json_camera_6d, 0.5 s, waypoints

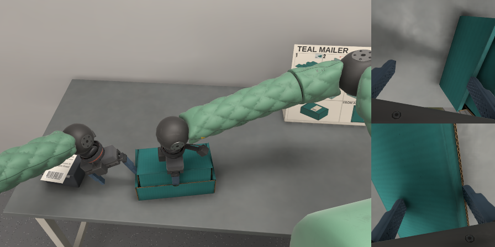R -35 138 1001, -1 54 84, 10 84 -54, 87. L -221 168 1032, 39 60 70, 92 -34 -22, 110. Base. Camera 933, -1 -68 -73
{"right": {"position": [-0.035, 0.138, 1.001], "rotation": [0.995, -0.081, 0.062, 0.102, 0.836, -0.540], "gripper": 0.087}, "left": {"position": [-0.221, 0.168, 1.032], "rotation": [-0.106, -0.726, 0.679, 0.917, -0.336, -0.217], "gripper": 0.110}, "base": [0.000, 0.000, 0.000]}

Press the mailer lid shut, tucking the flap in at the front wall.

{"right": {"position": [-0.034, 0.159, 1.006], "rotation": [0.995, -0.084, 0.057, 0.100, 0.738, -0.668], "gripper": 0.093}, "left": {"position": [-0.222, 0.174, 1.036], "rotation": [-0.106, -0.726, 0.680, 0.930, -0.314, -0.190], "gripper": 0.110}, "base": [0.000, 0.000, 0.000]}
